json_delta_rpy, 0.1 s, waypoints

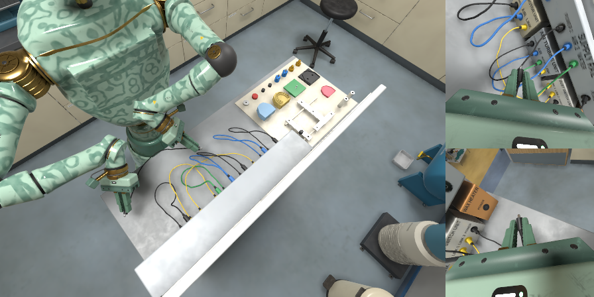R 429 -270 97, 61 -43 -66, -72 -64 -25, 12. L 417 42 132, 71 34 -62, 67 -59 45, 13. Base. Camera 718 -127 855, -29 31 -91, 67 75 4

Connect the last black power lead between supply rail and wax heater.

{"right": {"position": {"x": 31.0, "y": -2.8, "z": 0.4}, "rotation": {"roll": 2.9, "pitch": -3.2, "yaw": 12.5}, "grip": 0.00}, "left": {"position": {"x": 33.0, "y": -71.9, "z": 17.6}, "rotation": {"roll": -5.1, "pitch": -5.5, "yaw": -12.3}, "grip": 0.00}, "base": {"forward": 0.4, "left": -0.1, "turn_left": 0.0}}
